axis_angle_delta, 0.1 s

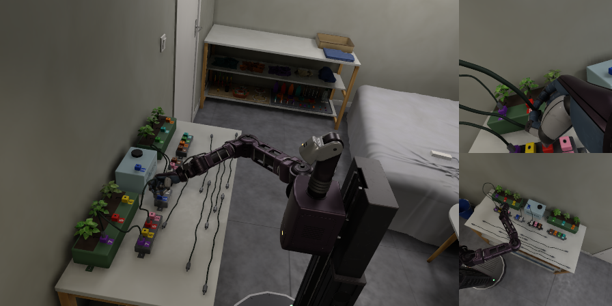R 607 -71 188, 29 81 -50, 94 -33 0, 0, tips 15 30 90, 16 44 91, 6 38 52, -8 35 47, -18 35 43. Base. Camera 311 867 1075, 3 -82 -57, -99 -12 12

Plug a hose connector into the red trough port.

position: 6.0 -0.8 -0.1; rotation: 0.86 -0.20 -0.47 0.5; thumb: 0.3 1.7 -1.0; index: 0.3 -1.5 -1.1; middle: 0.0 0.0 0.0; ring: 0.0 -0.1 0.1; little: 0.0 0.0 0.0
base: 0.0 0.0 0.0
